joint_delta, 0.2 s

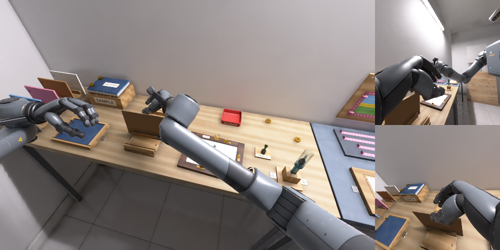R joints 39 12 -46 96 7 -57 99, 633 144 1029, 20 76 -61, 97 -25 1, 24, tips 17 26 124, 25 67 125, 6 67 124, -14 67 121. L joints 25 73 -38 76 -10 92 108, 468 283 1090, -41 -78 -48, -40 62 -67, 24, tips 17 -26 124, 25 -67 124, 6 -67 124, -14 -67 121. Torso joints 677. Base. Head 0 45. Camera 132 1 1434, 71 0 -70, 0 -100 0

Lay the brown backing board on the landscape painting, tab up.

R507502495493504507509501t500500500i500500500m500500500r500500500 L500500500499500500500501t500500500i500499500m500500500r500500500 B500500500 E500500
